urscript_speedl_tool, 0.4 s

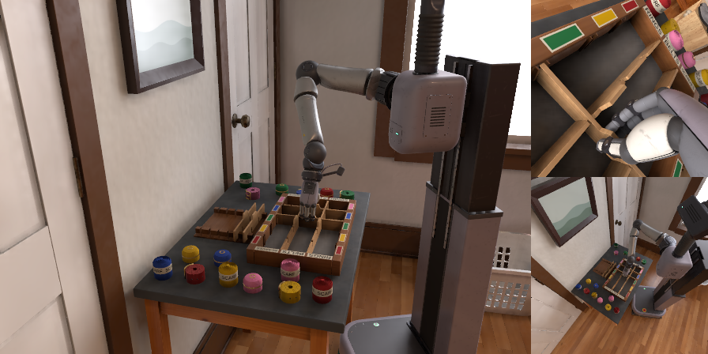R 132 631 1281, 2 97 23, -29 22 -93, 6, tips 14 28 106, 18 45 102, 4 47 104, -10 47 101. Base. Camera 679, -1 36 93, 100 2 0

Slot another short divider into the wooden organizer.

speedl(in_tool([-0.056, -0.011, -0.104, -0.04, 0.03, 0.13]), a=5)
rq_move(212)
set_thumb([-0.003, -0.002, -0.002])
set_index([0.000, 0.009, 0.008])
set_middle([0.000, 0.007, 0.002])
set_ring([0.000, 0.007, 0.000])
set_base([0.000, 0.000, 0.000])
